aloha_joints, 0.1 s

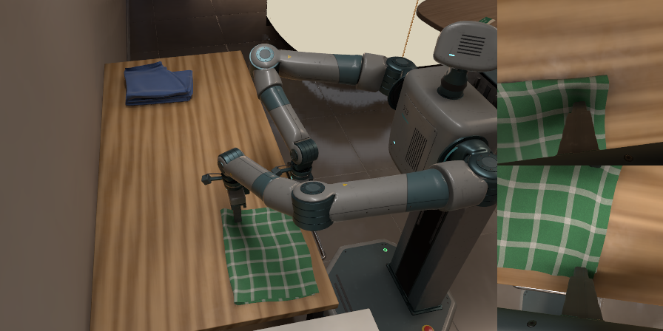R joints 95 23 -117 127 -107 69 -72, 445 -76 814, 7 0 -100, -1 -100 0, 0. L joints 88 1 -106 70 96 -75 -112, 635 -75 814, -5 0 -100, -1 -100 0, 0. Torso joints 676. Base. Camera 809 887 1972, -16 -71 -68, -98 21 0
[1.535, 0.017, -1.857, 1.225, 1.683, -1.310, -1.958, 0.00, 1.656, 0.402, -2.047, 2.224, -1.866, 1.196, -1.256, 0.00, 0.676, 0.000, 0.000, 0.000]

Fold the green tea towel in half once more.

[1.526, 0.015, -1.861, 1.216, 1.681, -1.306, -1.963, 0.00, 1.659, 0.397, -2.059, 2.227, -1.867, 1.185, -1.248, 0.00, 0.676, 0.000, 0.000, 0.000]
